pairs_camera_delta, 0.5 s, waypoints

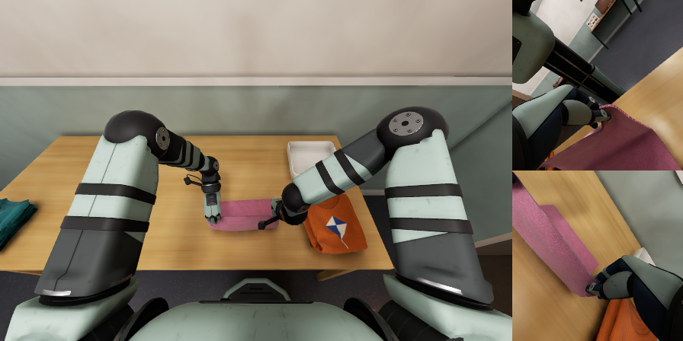R 71 174 632, 0 74 67, -15 -66 73, 0, tips 13 35 105, 14 46 106, 1 41 106, -10 38 102. L -157 181 625, 0 74 67, -17 -66 73, 0, tips 17 -35 106, 16 -46 106, 6 -41 106, -10 -38 102. Base. Head 0 52. Camera 738, 0 -61 -79

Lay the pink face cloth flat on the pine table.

R: position x=-1 y=-12 z=+114 rotation rx=+0.4 ry=+0.1 rz=+0.0 thumb thumb_x=+2 thumb_y=+25 thumb_z=-11 index index_x=+2 index_y=-15 index_z=-6 middle middle_x=+2 middle_y=-8 middle_z=-4 | L: position x=+1 y=-5 z=+110 thumb thumb_x=-1 thumb_y=-28 thumb_z=-13 index index_x=+0 index_y=+17 index_z=-7 middle middle_x=-1 middle_y=+8 middle_z=-4 ring ring_x=+0 ring_y=+0 ring_z=+0 | base forward=+0 left=+0 turn_left=+0.0
